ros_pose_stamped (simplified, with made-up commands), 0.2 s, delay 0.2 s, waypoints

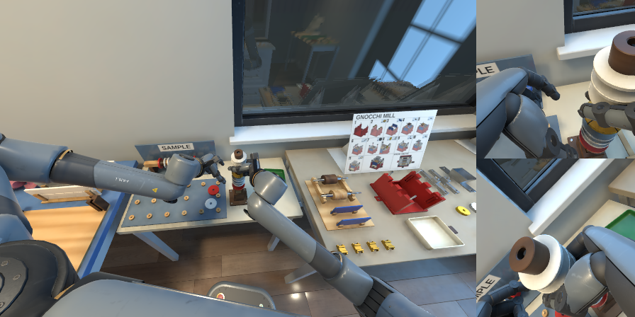R 528 84 237, 28 87 -41, 82 -43 -36, 5, tips 14 22 122, 23 42 120, 6 46 64, -14 42 57. L 511 138 208, 13 -48 -87, -93 -37 7, 49, tips 17 -1 123, 28 -91 125, 6 -44 75, -13 -40 67. Head 8 47. Camera 129 12 715, 67 10 -73, 15 -99 0
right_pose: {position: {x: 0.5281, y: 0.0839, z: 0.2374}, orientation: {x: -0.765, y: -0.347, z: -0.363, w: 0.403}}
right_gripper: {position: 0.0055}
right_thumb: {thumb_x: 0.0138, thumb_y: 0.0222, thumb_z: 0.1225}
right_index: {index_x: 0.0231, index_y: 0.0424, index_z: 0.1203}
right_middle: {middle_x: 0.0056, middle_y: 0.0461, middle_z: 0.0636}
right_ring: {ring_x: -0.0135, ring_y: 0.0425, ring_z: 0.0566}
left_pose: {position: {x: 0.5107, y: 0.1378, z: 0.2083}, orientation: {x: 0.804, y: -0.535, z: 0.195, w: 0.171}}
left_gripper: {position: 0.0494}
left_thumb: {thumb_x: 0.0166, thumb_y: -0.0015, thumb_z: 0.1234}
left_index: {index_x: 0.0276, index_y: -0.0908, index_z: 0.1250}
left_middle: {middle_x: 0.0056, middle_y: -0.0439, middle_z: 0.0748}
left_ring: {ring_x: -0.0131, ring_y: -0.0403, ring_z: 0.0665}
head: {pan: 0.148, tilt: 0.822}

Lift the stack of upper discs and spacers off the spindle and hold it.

right_pose: {position: {x: 0.5281, y: 0.0836, z: 0.2274}, orientation: {x: -0.766, y: -0.346, z: -0.365, w: 0.401}}
right_gripper: {position: 0.0000}
right_thumb: {thumb_x: 0.0184, thumb_y: 0.0445, thumb_z: 0.1177}
right_index: {index_x: 0.0221, index_y: 0.0286, index_z: 0.1120}
right_middle: {middle_x: 0.0056, middle_y: 0.0447, middle_z: 0.0633}
right_ring: {ring_x: -0.0133, ring_y: 0.0416, ring_z: 0.0571}
left_pose: {position: {x: 0.5105, y: 0.1370, z: 0.2088}, orientation: {x: 0.804, y: -0.538, z: 0.192, w: 0.164}}
left_gripper: {position: 0.0497}
left_thumb: {thumb_x: 0.0167, thumb_y: -0.0012, thumb_z: 0.1234}
left_index: {index_x: 0.0271, index_y: -0.0911, index_z: 0.1249}
left_middle: {middle_x: 0.0056, middle_y: -0.0436, middle_z: 0.0739}
left_ring: {ring_x: -0.0131, ring_y: -0.0403, ring_z: 0.0666}
